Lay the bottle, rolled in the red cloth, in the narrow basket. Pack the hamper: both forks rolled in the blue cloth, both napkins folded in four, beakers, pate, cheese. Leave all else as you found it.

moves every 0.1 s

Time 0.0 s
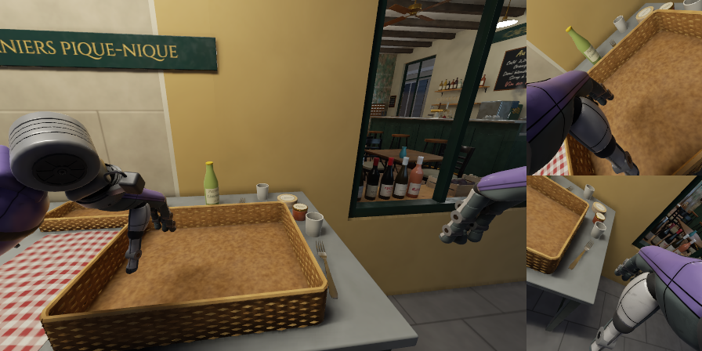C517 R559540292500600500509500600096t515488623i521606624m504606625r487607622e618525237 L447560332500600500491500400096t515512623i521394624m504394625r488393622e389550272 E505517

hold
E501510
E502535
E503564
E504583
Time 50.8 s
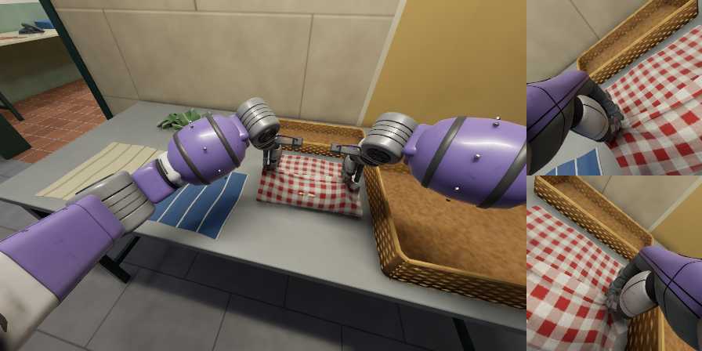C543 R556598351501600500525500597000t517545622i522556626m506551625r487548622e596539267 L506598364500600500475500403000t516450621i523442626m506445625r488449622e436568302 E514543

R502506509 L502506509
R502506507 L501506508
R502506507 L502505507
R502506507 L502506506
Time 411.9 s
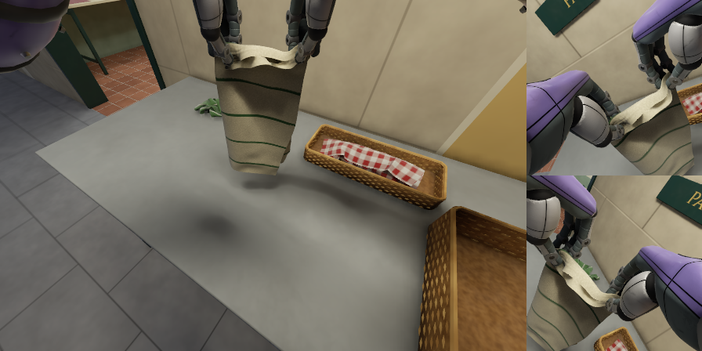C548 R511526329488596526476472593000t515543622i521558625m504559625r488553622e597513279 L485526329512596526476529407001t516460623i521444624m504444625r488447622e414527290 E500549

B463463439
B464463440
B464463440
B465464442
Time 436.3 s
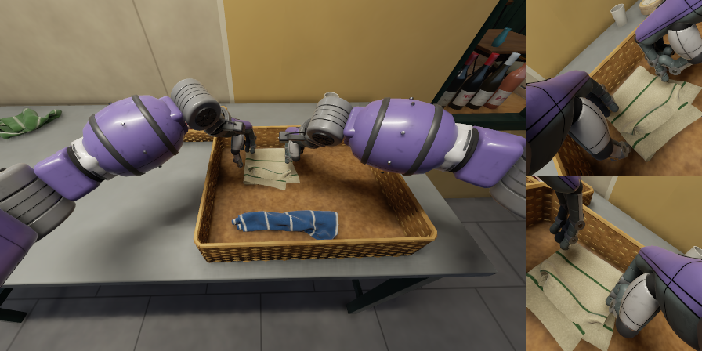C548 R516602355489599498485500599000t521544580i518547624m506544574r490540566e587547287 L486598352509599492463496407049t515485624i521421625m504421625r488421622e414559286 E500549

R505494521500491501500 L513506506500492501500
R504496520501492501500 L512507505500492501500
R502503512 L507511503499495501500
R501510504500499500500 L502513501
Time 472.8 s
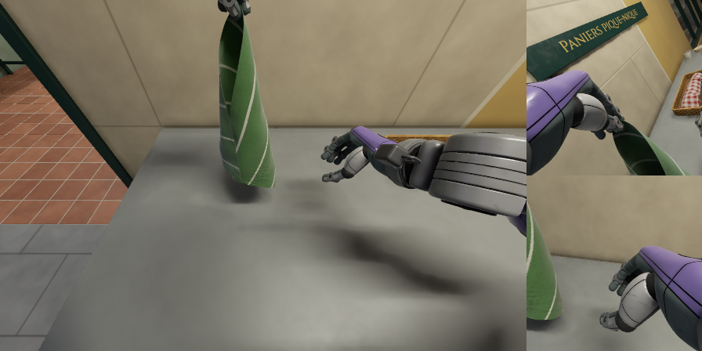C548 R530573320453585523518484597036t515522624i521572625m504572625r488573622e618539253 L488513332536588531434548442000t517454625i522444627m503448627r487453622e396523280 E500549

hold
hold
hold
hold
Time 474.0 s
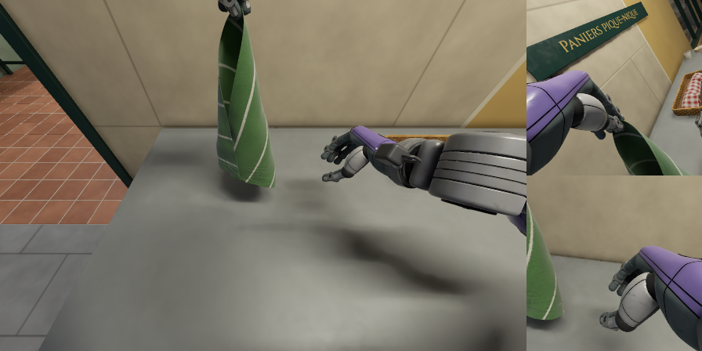C548 R530573320453585523518484597036t515522625i521572625m504572625r488573622e618539253 L488514332536588531434548442000t517454625i522444627m503448627r487453622e396523280 E500549

hold
hold
hold
hold
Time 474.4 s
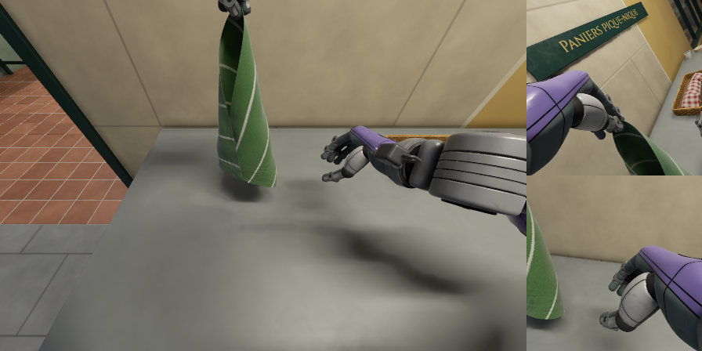C548 R530573320453585523518484597036t515522625i521572625m504572625r488573622e618539253 L488514332536588531434548442000t517454625i522444627m503448627r487453622e396523280 E500549

hold
hold
hold
hold
R499500506500502503500 L501497507500499500500
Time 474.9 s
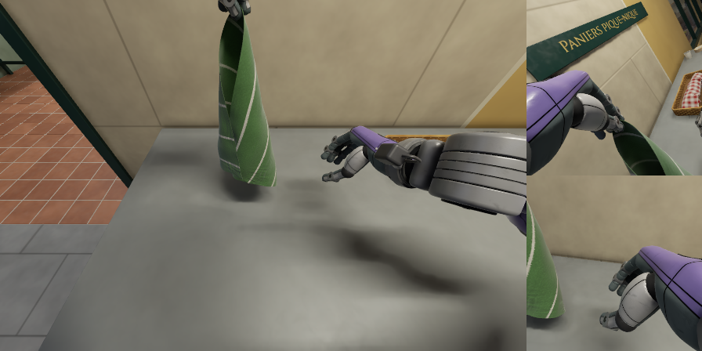C548 R530573320453585523518484597036t515522625i521572625m504572625r488573622e618539253 L488513333536588532434548442000t517454625i522444627m503448627r487453622e396523280 E500549

R497500512501504505500e498501506 L502494514500498500500
R497500515501505506500 L503493516500497500500
R497500515501505506500 L503494516500497500500
R497500515501505506500 L503494516500498501500
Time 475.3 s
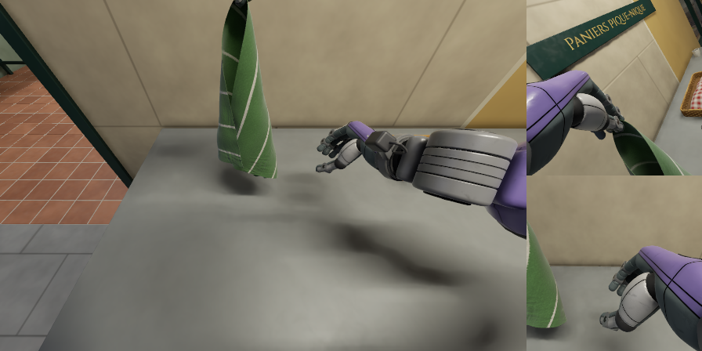C548 R529574326447580528527485595036t515522625i521572625m504572625r488573622e616541256 L489511340535588533436548440000t517454625i522444627m503448627r487453622e400522283 E500549

R497500514502505506500 L503493517500498501500
R496500513502505506500 L503493516500497500500
R496500512501505506500 L503494516
R494499510501506508500 L503495515501498500500
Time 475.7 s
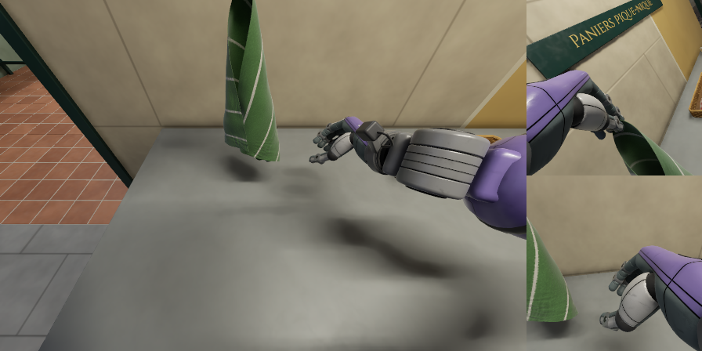C548 R527573332443575533534486593036t515522625i521572625m504572625r488573622e614544259 L491508346534588533438547438000t517454625i522444627m503448627r487453622e404520286 E500549

R493500507502508510500 L503495514501498500500
R491500506502509511500 L503495514500498500500
R491500504502509510500 L503496514500498500500
R490500504502509510500 L504496514500498500500
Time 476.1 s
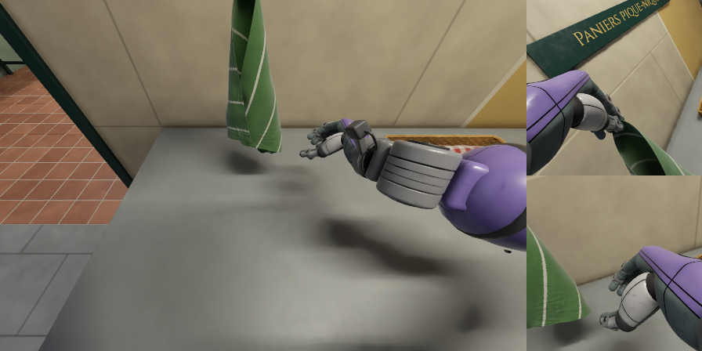C548 R523573335436564543549490587036t515522625i521572625m504572625r488573622e611549262 L492506353532588535440547436000t517454625i522444627m503448627r487453622e409518289 E500549

R490500504503509511500e490513509 L504496513
R490500504503509511500 L504496513500498500500
R490500504502508511500 L503496513
R490500504502508511500 L503495514501498500500e508495503
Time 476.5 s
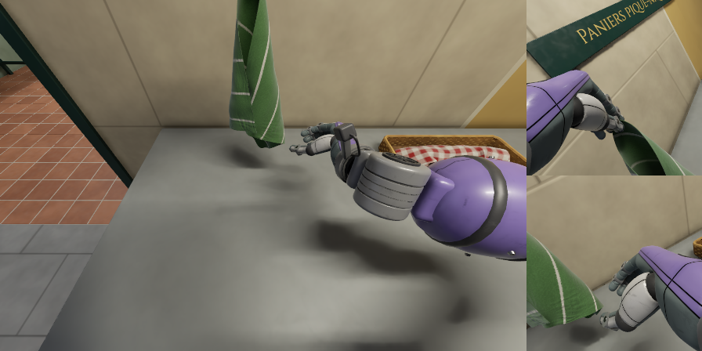C548 R518572337433551554561496579036t515522625i521572625m504572625r488573622e606555266 L493504359532588535441547435000t517454625i522444627m503448627r487453622e413516291 E500549

R490500504502508510500 L503496513e508494503
R493500502501506506500 L502497508
hold
hold
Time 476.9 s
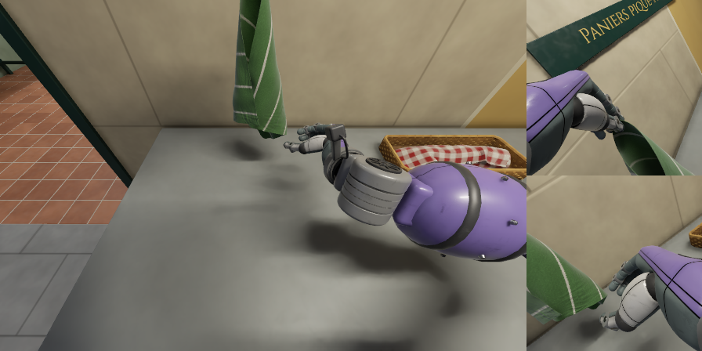C548 R516572338433546559566500575036t515522625i521572625m504572625r488573622e602560269 L494503362531588536442548434000t517454625i522444627m503448627r487453622e415515292 E500549

hold
hold
hold
hold
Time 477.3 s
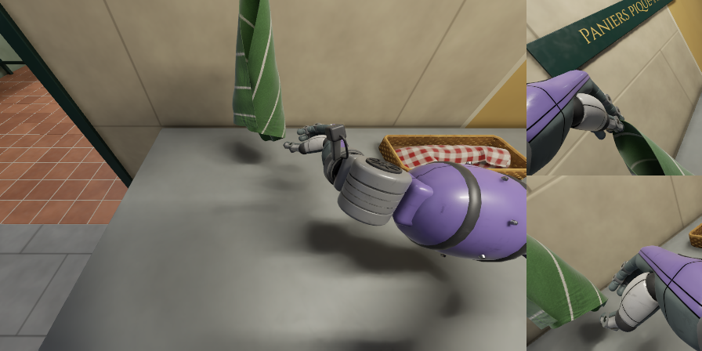C548 R516572338433546559566500575036t515522625i521572625m504572625r488573622e602560269 L494503361531588536442548434000t517454625i522444627m503448627r487453622e415515292 E500549

hold
hold
hold
hold
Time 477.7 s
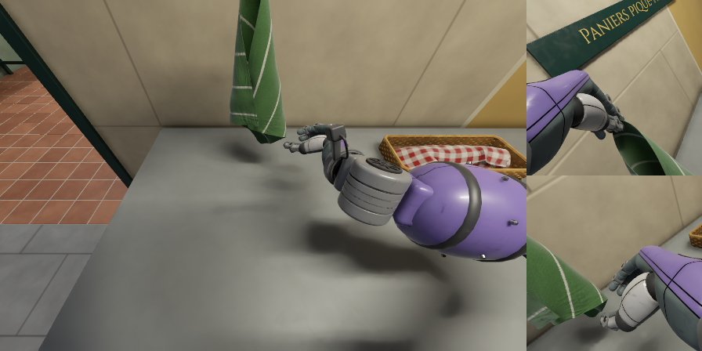C548 R516572338433546559566500575036t515522625i521572625m504572625r488573622e602560269 L494503361531588536442548434000t517454625i522444627m503448627r487453622e415515292 E500549

hold
hold
hold
hold
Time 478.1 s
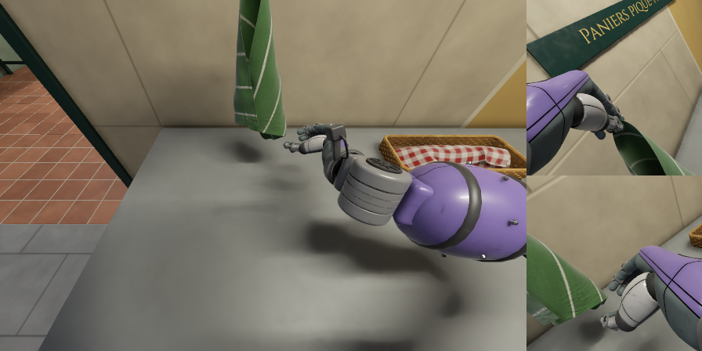C548 R516572338433546559566500575036t515522625i521572625m504572625r488573622e602560269 L494503361531588536442548434000t517454625i522444627m503448627r487453622e415515292 E500549

hold
hold
hold
hold
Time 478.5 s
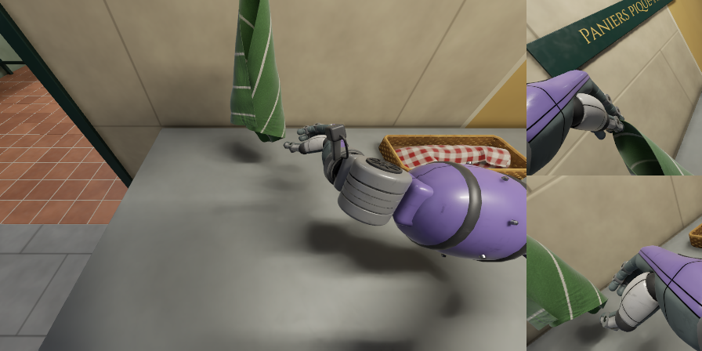C548 R516572338433546559566500575036t515522625i521572625m504572625r488573622e602560269 L494503361531588536442548434000t517454625i522444627m503448627r487453622e415515292 E500549

hold
hold
hold
hold
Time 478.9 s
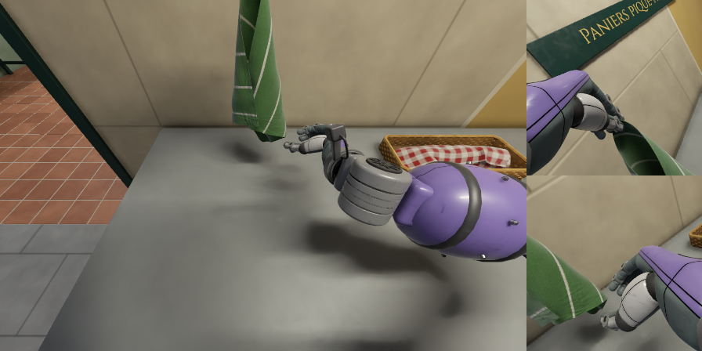C548 R516572338433546559566500575036t515522625i521572625m504572625r488573622e602560269 L494503361531588536442548434000t517454625i522444627m503448627r487453622e415515292 E500549

hold
hold
hold
hold
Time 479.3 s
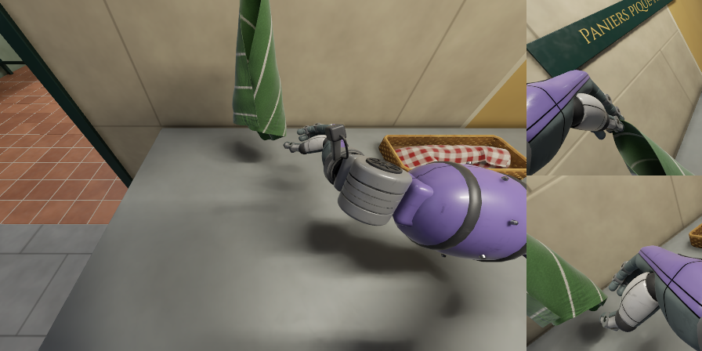C548 R516572338433546559566500575036t515522625i521572625m504572625r488573622e602560269 L494503361531588536442548434000t517454625i522444627m503448627r487453622e415515292 E500549

hold
hold
hold
hold
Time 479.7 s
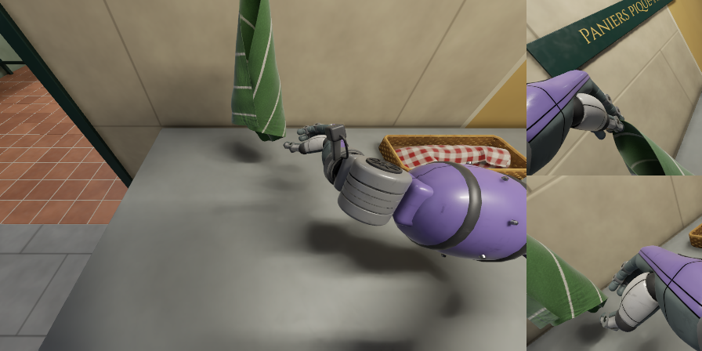C548 R516572338433546559566500575036t515522625i521572625m504572625r488573622e602560269 L494503361531588536442548434000t517454625i522444627m503448627r487453622e415515292 E500549

hold
hold
hold
hold
R495498500500501501500t500503500i500498500m500497500r500497500
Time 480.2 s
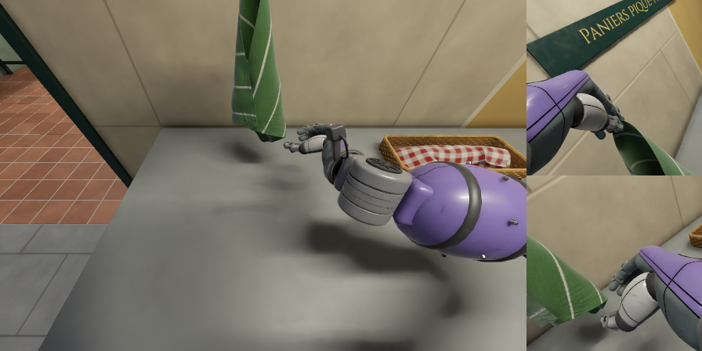C548 R516571338433546559566500575035t515522625i521572625m504572625r488573622e602560269 L494503361531588536442548434000t517454625i522444627m503448627r487453622e415515292 E500549

R489497500501503501500t500504499i500499500m500499500
R486496499501504501500t501510498i500496499m500498499
R486496499501504501500t500502500i501500500m500501500
R486496499501504501500t500505499i500497500m500499500e482504514
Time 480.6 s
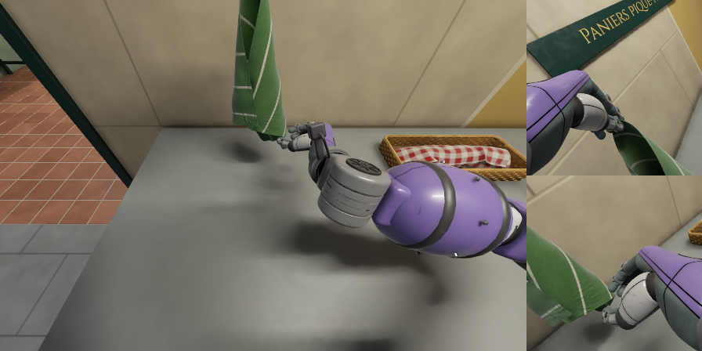C548 R510570338436544563570500571027t515528624i521569625m504571625r488570622e596563273 L494503361531588536442548434000t517454625i522444627m503448627r487453622e415515292 E500549

R486496499501504501500t499496501i500500501
R486496500501504500500m500499501
R487496500500504500500 L500501500
R487496499501503501500
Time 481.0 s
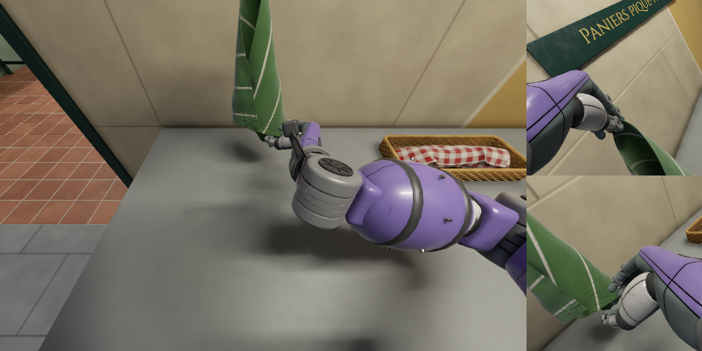C548 R504568338439543567574500567029t515525624i521569626m504570626r488570622e587565279 L494503361531588536442548434000t517454625i522444627m503448627r487453622e415515292 E500549

R487496499501503501500
R486496499501504501500
R487496499501504501500
R492498499
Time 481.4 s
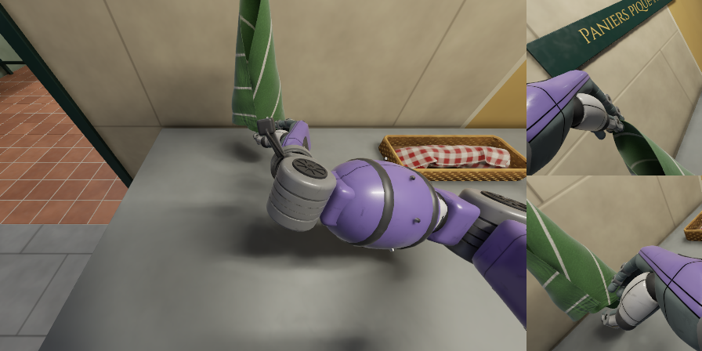C548 R499566337442541571578500563030t515525624i521569626m504570626r488570622e579568283 L494503361531588536442548434000t517454625i522444627m503448627r487453622e415515292 E500549

R497499500
hold
hold
R498500502
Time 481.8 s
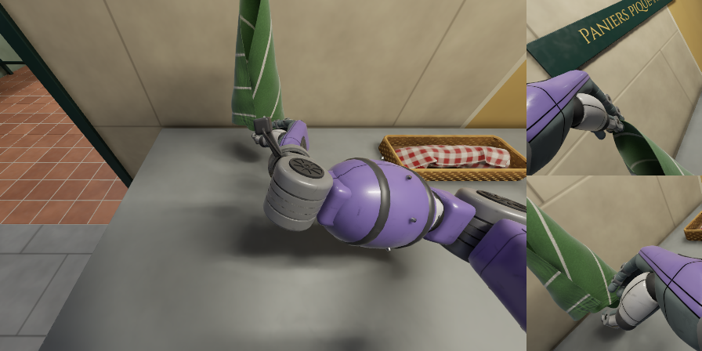C548 R499566338442541571578500563030t515525624i521569626m504570626r488570622e577568283 L494503361531588536442548434000t517454625i522444627m503448627r487453622e415515292 E500549

R495500504
R493501505
R493501506
R494500506
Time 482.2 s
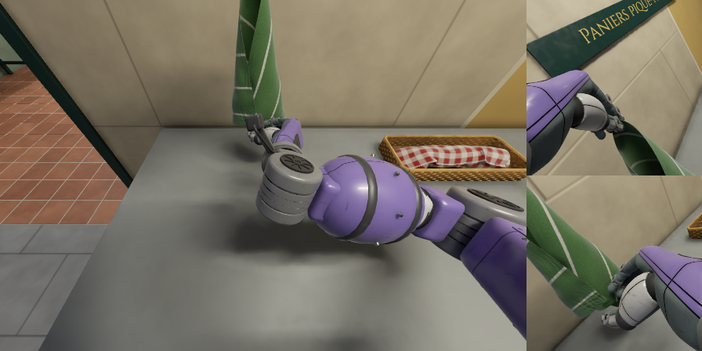C548 R496566340442541571578500563030t515525624i521569626m504570626r488570622e575569284 L494503361531588536442548434000t517454625i522444627m503448627r487453622e415515292 E500549

R494500505
R494500505
R494500505
R494500504
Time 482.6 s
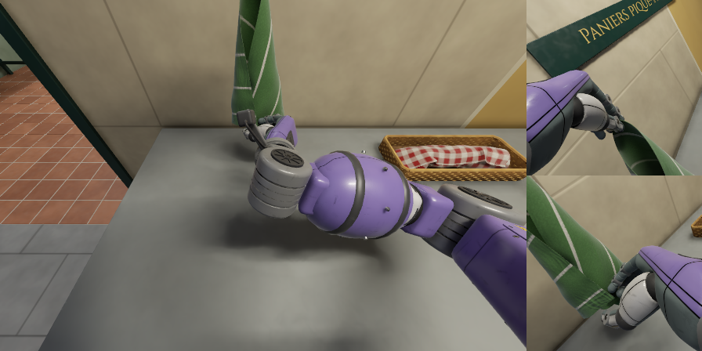C548 R493566342442541571578500563030t515525624i521569626m504570626r488570622e572569285 L494503361531588536442548434000t517454625i522444627m503448627r487453622e415515292 E500549

R494500503
R495500502
R495500502
R495500502
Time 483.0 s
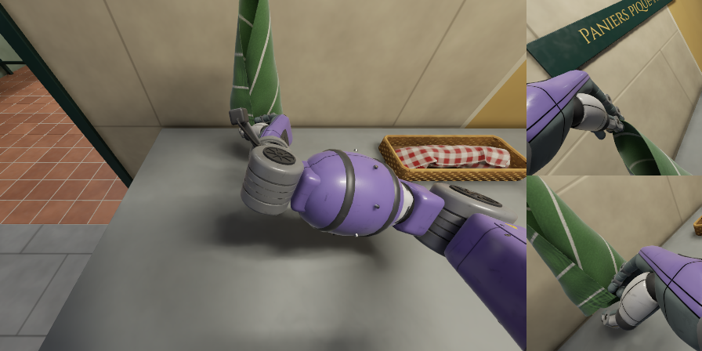C548 R491567343442541571578500563030t515525624i521569626m504570626r488570622e570569286 L494503361531588536442548434000t517454625i522444627m503448627r487453622e415515292 E500549

R494499502
R494500502
R495500502
R497500502
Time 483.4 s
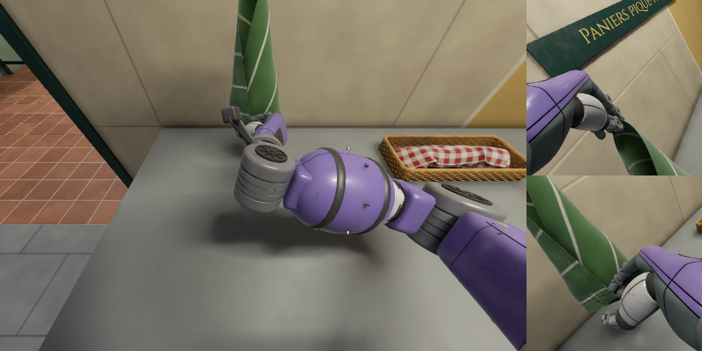C548 R489566344442541571578500563030t515525624i521569626m504570626r488570622e567569287 L494503361531588536442548434000t517454625i522444627m503448627r487453622e415515292 E500549

hold
hold
hold
hold
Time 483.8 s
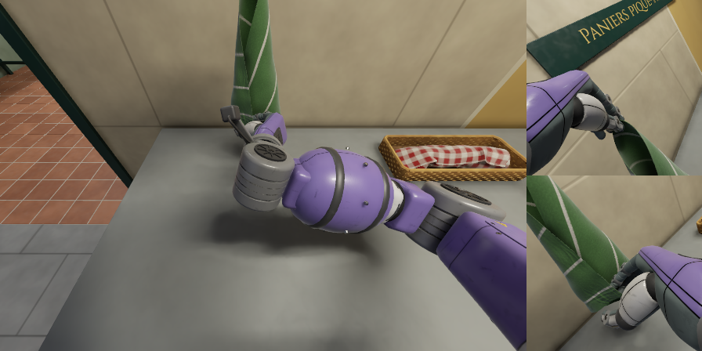C548 R489566344442541571578500563030t515525624i521569626m504570626r488570622e567569287 L494503361531588536442548434000t517454625i522444627m503448627r487453622e415515292 E500549

hold
hold
hold
hold
R500501500t500501500i500499500m500499500r500495500
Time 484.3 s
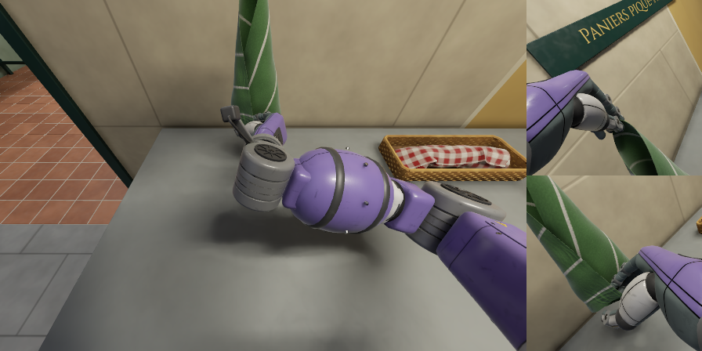C548 R489566344442541571578500563030t515525624i521569626m504570626r488570622e567569287 L494503361531588536442548434000t517454625i522444627m503448627r487453622e415515292 E500549

R500503501t501505499i500496499m500498499r500493500
R500503502t500502500i500497500m500497500r500498500
R501503502t500502500m500499500r500497500
R501502502t500505499i500497499m500498499
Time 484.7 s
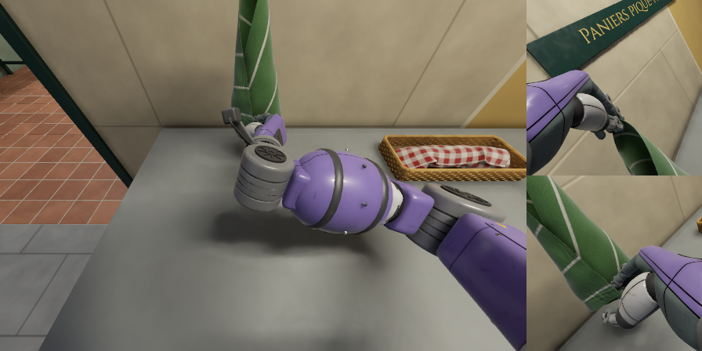C548 R489568345442541571578500563024t515528624i521566625m504567625r488564622e567570287 L494503361531588536442548434000t517454625i522444627m503448627r487453622e415515292 E500549

R502501502t500503500i500496500m500495500r500496500
R502500502t500503500i500496500
R502500502t500502501i500497501m500496501r500495500
R502499502t500503500i500495500m500495500r500494500
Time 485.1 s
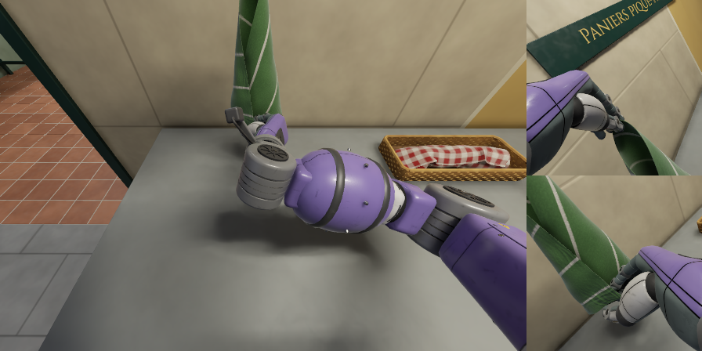C548 R490568346442541571578500563015t515532624i521561626m504562626r488559622e568570287 L494503361531588536442548434000t517454625i522444627m503448627r487453622e415515292 E500549

R502499502t500504500i500495500m500494500r500494500
R502500502t500504500i500494500m500494500r500494499
R502500501t500504500i500495500m500494500r500494499
R502500501t500504500i500494500m500494500r500495500
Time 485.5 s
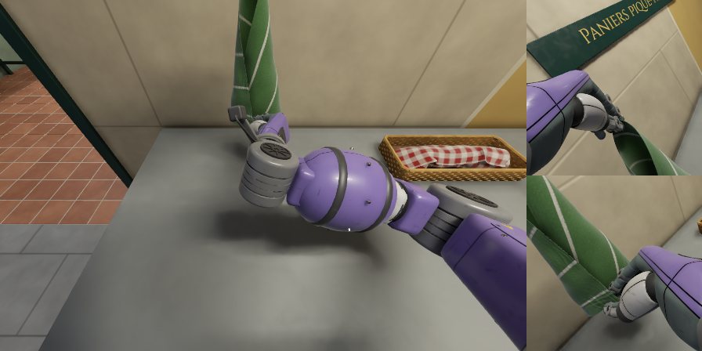C548 R490568346442541571578500563003t515537624i521554626m504554626r488552621e569569286 L494503361531588536442548434000t517454625i522444627m503448627r487453622e415515292 E500549

Rt500504500i500494499m500494499r500496500
Rt500504500i500494498m500494499r500496500
Rt500505500i500494499m500494500
Rt500507500
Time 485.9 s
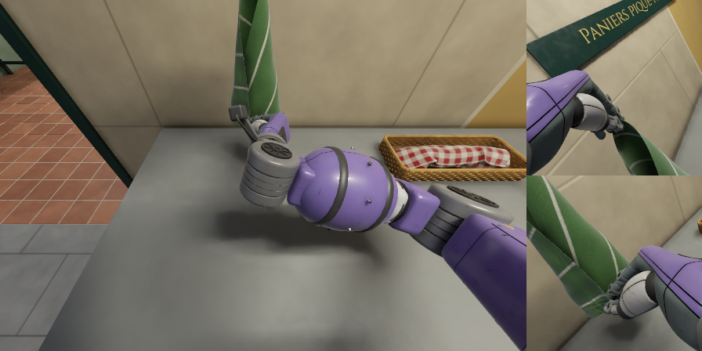C548 R491568346442541571578500563000t515538625i522551626m504548626r488547622e569569286 L494503361531588536442548434000t517454625i522444627m503448627r487453622e415515292 E500549

Rt500508499
Ri499498499m500499499
Rt501510496i499495498m500498498
Rt501515495i498491497m500496498
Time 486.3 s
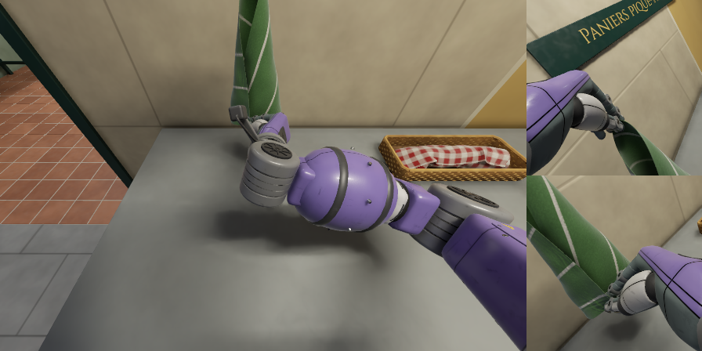C548 R491568346442541571578500563000t515540626i522552626m504547625r488547621e569569286 L494503361531588536442548434000t517454625i522444627m503448627r487453622e415515292 E500549

Rt502518493i498489496m500496498
hold
hold
R504498497
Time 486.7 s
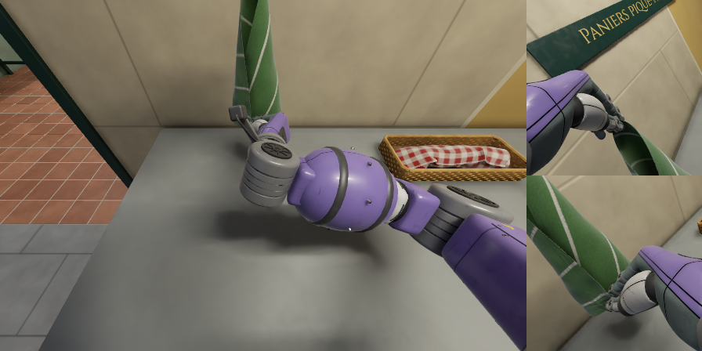C548 R491567346442541571578500563000t514542625i520552626m504545625r488547621e569569286 L494503361531588536442548434000t517454625i522444627m503448627r487453622e415515292 E500549

R508495494e508496500
R510494492e510495499
R510494492
R511495493
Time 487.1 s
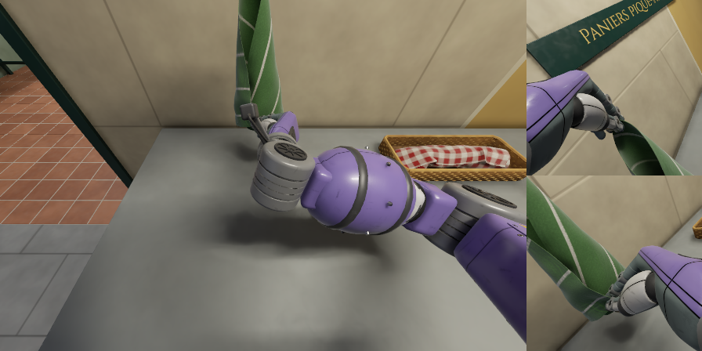C548 R495565343442540571578500563000t514542625i520552626m504545625r488547621e573568286 L494503361531588536442548434000t517454625i522444627m503448627r487453622e415515292 E500549

R510495493
R510494493
R509494493
R506497496
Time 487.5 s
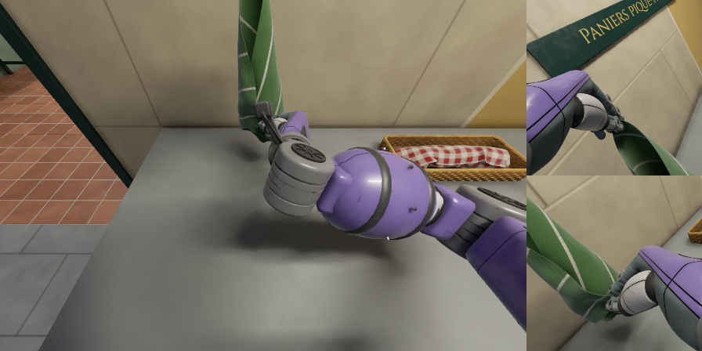C548 R499563340442540571578500563000t514542625i520552626m504545625r488547621e577568284 L494503361531588536442548434000t517454625i522444627m503448627r487453622e415515292 E500549

R502499499
hold
hold
hold
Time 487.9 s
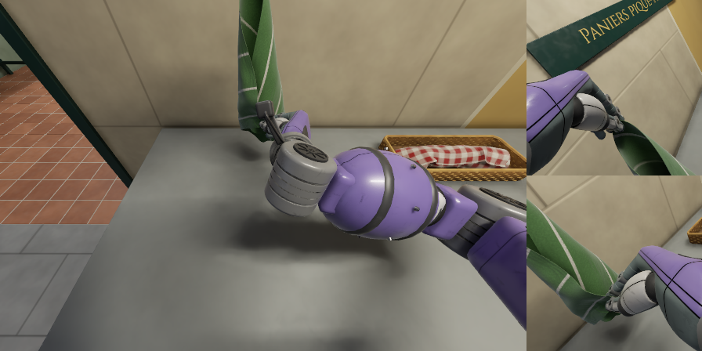C548 R499563340442541571578500563000t514542625i520552626m504545625r488547621e577568284 L494503361531588536442548434000t517454625i522444627m503448627r487453622e415515292 E500549

hold
R505499500500498497500 L495501499498496498500
R510497500500496494500 L491502498496492496500
R512495501500495493500e519486497 L489503498496490496500
